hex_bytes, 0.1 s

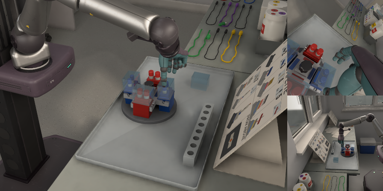R 74 639 1007, 0 100 0, 34 0 94, 69, tips 15 4 124, 23 89 126, 6 88 125, -10 41 63, -21 40 56. Base. Camera 778, 0 58 82, 100 1 0

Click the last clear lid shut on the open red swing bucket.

7B08C7814800800800499800800800800800800800800800800800800800800800800800800
